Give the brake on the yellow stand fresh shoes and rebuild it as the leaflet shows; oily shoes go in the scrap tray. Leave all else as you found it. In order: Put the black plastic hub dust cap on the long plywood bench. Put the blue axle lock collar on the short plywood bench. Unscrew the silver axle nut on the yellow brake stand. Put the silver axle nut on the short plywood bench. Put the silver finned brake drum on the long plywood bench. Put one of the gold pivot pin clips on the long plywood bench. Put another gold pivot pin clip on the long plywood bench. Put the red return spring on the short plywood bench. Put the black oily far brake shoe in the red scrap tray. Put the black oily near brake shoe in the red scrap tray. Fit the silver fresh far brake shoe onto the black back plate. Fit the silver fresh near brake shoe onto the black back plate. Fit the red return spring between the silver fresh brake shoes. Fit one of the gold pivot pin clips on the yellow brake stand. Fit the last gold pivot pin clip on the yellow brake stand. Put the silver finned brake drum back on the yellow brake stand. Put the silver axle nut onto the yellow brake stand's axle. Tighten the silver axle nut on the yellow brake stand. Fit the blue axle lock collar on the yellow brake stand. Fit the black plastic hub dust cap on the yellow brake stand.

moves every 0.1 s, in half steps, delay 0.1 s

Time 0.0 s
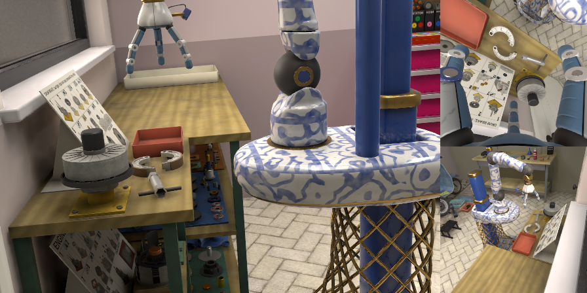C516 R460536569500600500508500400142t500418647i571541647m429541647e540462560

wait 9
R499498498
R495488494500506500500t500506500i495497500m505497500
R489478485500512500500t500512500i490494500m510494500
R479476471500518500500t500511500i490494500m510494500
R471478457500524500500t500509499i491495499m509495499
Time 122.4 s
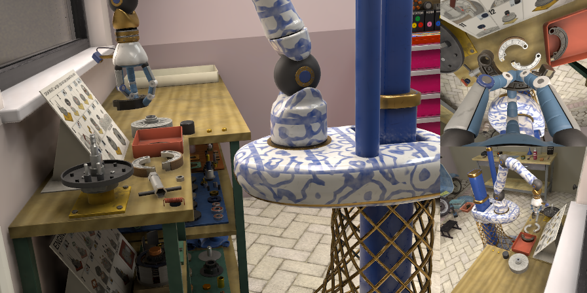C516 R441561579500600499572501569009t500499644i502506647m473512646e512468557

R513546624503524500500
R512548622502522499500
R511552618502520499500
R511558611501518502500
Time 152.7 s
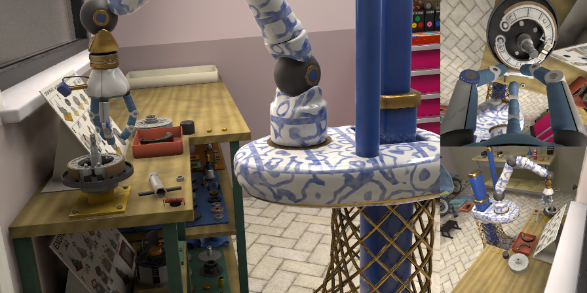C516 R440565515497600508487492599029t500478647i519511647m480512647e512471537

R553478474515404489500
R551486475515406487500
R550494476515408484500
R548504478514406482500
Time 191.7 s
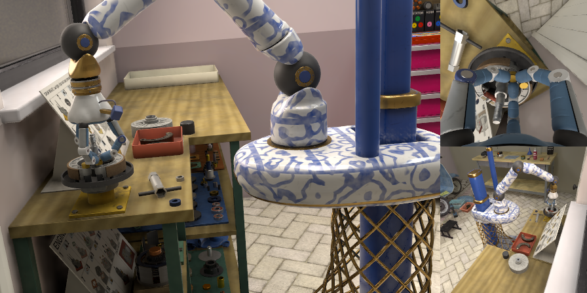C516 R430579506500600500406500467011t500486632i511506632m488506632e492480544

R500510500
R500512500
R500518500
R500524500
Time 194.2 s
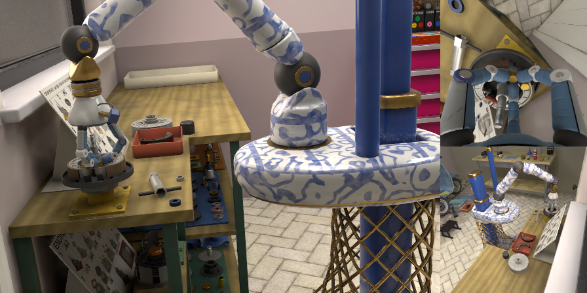C516 R430579506500600500403501476016t500483632i513508632m486508633e492480543

R501442504500502500500t500485501i514508500m487507500
R503418528500506500500t500485505i516509507m485509506
R502408558500510500500t500483513i513507512m487508512
R502424592500512500500t500484513i516509513m484509513
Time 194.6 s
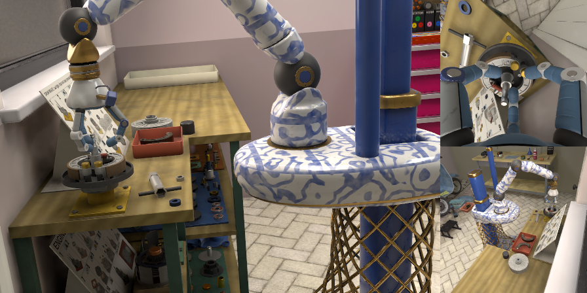C516 R430565510500600500402500479049t500467636i528517636m473517636e499475547

R503450616500514500500t500483508i516509508m482510509
R503472626500516500500t500485502i517510503m483510503
R503486631502516499500t500484500i517510501m484509500
R503496634502518499500t500480500i517510500m484509500
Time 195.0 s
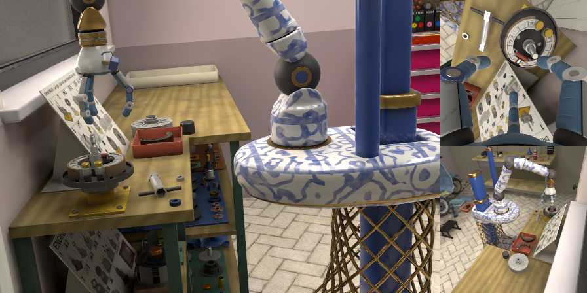C516 R431555535499600499401499490094t500446647i547528647m452528647e507470556

R503504634502518499500t500481500i516509500m484509500
R503508634502518499500t500483501i516509500m484509500
R503512634502520499500t500490500e499502540
R503516631500520500500t500492499
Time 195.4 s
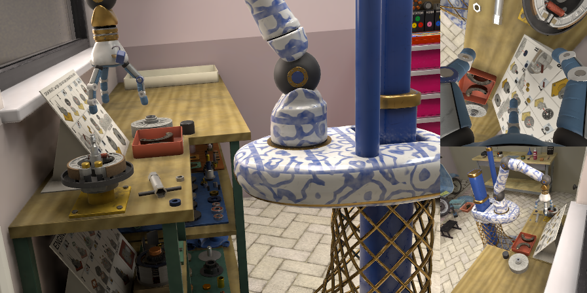C516 R431556564500600500400500504141t500422647i569540647m432540647e509469564

R503518631500520500500t500496499
R505520630502520499500t500498500
R502522629503520500500
R502526629503520500500t500501500
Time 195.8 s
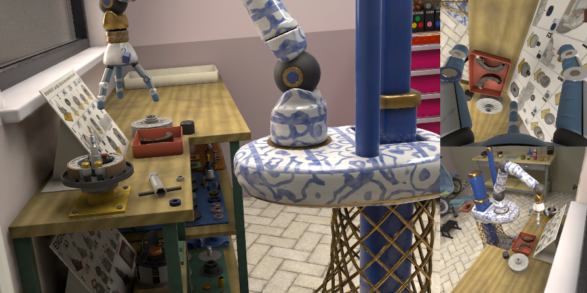C516 R432560593500600499402501519142t500417647i572541647m429541647e505472573

R503528631503520500500
R504528628501518502500
R504530628501518502500
R503534626502518499500
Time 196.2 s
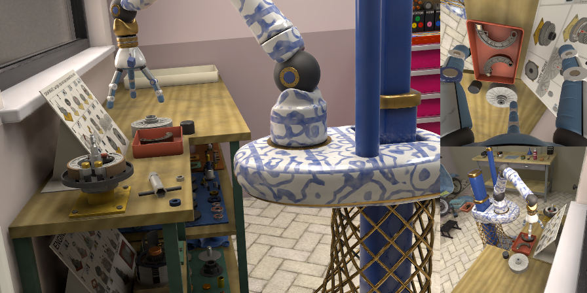C516 R433566621500600499405500533142t500418647i572541647m429541647e499479584

R501536628502516499500
R502540629501516502500
R503542626501516502500
R501546618503514500500
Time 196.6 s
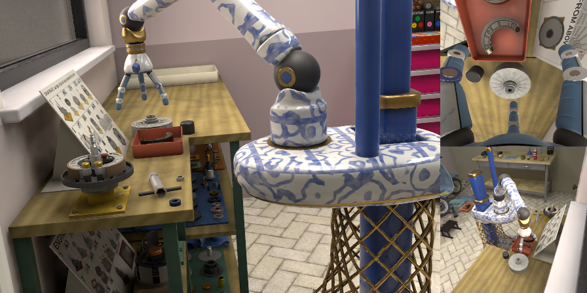C516 R434574649500600499410501544142t500418647i572541647m429541647e492494600

R501548603503510500500
R501550573501506502500
R499546540501504502500
R498528514
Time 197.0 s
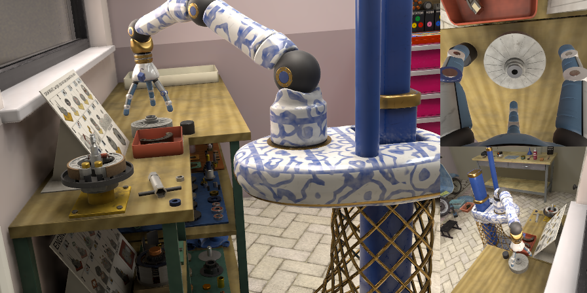C516 R434585668500600499414501550142t500418647i572541647m429541647e489509611

hold
hold
hold
hold
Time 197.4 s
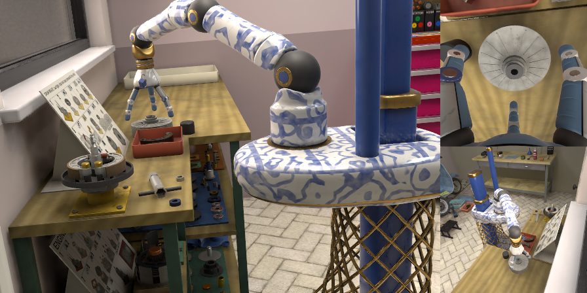C516 R434587669500600500414500551142t500418647i572541647m429541647e489509611

hold
R499524498
R497550500
R498556501
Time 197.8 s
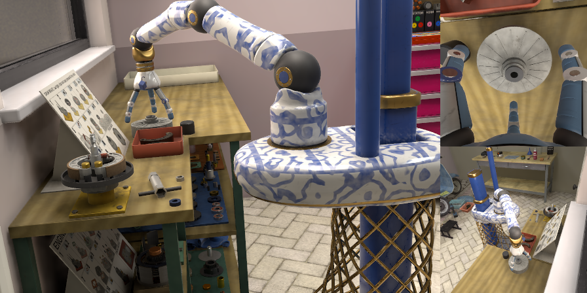C516 R434592669500600500414500551142t500418647i572541647m429541647e488511611

R500544500
R502524499
hold
hold
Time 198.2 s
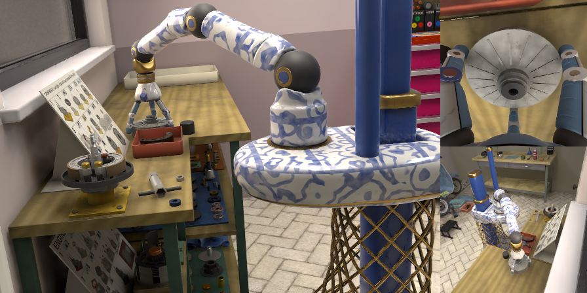C516 R434599669500600500414500551142t500418647i572541647m429541647e488513612

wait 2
Rt500503500i497498500m503498500
Rt500505500i495497500m504497500
Rt500505500
Rt500504500i497499499m503498499
Rt500499500i501501499m503498499
Rt500499500i501500500m500501500
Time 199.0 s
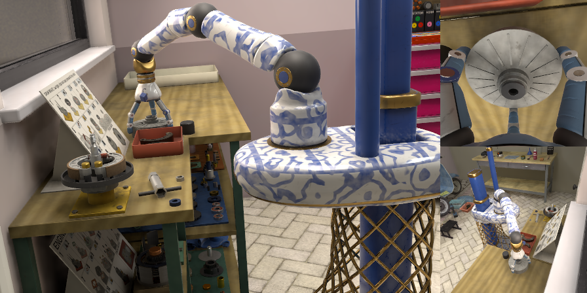C516 R434599669500600500414500551138t500423646i567539647m434538647e488513612

Rt500514503i482489504m517490504
Rt500530504i462478503m537479503
Rt500541502i448470498m552470498
Rm551471497
hold
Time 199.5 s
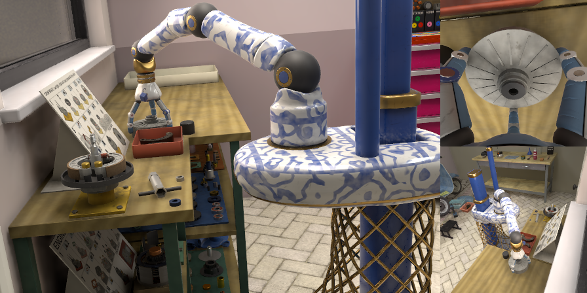C516 R434598669500600500414500551132t500426647i564538647m436538647e488513612

Ri450470497
Rm550469497
R500496500
R500478500
R499452498
R500418490
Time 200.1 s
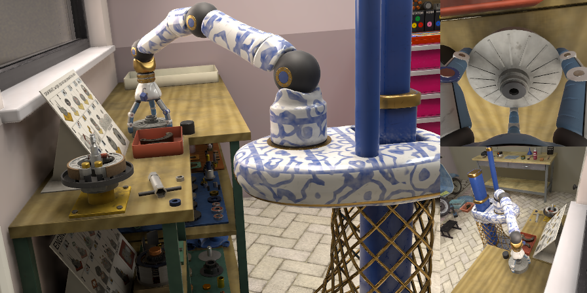C516 R434597669500600500414500551132t500427647i564538647m436538647e488512612

R499390478
R498388460
R498402442
R498414425500500500500
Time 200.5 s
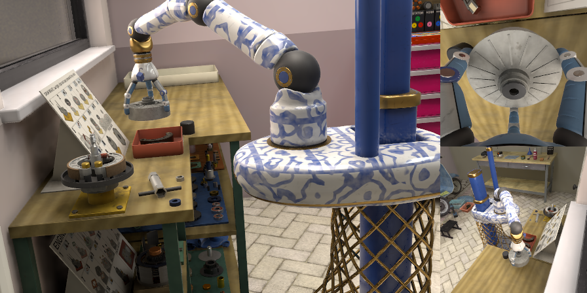C516 R433577663500600500414500551132t500427647i564538647m436538647e491499605

R497422418
R496432409
R495440405
R496446402
